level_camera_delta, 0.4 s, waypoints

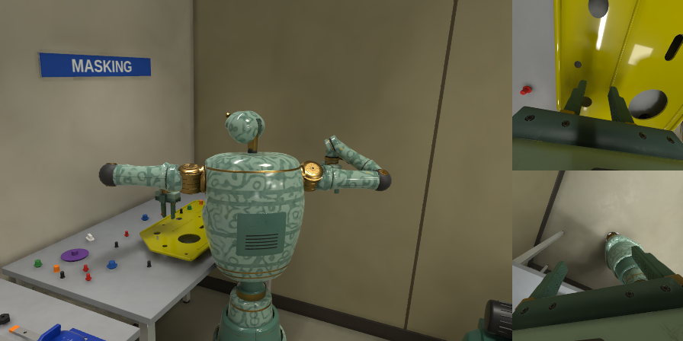R 374 553 1795, 1 100 -1, 37 -1 -93, 110. L -385 687 1702, 2 100 0, 91 -2 -41, 38. Base. Camera 794, 1 26 97, 100 -3 0

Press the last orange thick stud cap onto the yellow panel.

R500500500500500500500 L365501441500500502500 B500500500
